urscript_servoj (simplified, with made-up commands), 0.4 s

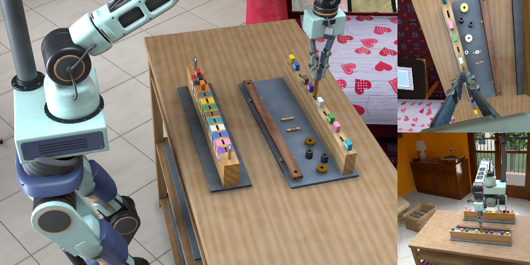R joints -5 57 -6 47 5 75 -90, 699 28 174, 1 0 -100, -100 -1 -1, 11. Torso joints 386. Base. Camera 57 -1341 1169, 17 76 -63, 97 -23 -1
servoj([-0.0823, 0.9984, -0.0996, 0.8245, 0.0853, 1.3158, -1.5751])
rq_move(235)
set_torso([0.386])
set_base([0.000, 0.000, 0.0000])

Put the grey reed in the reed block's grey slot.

servoj([-0.1561, 0.7449, -0.1354, 1.2307, 0.0984, 1.1690, -1.5643])
rq_move(242)
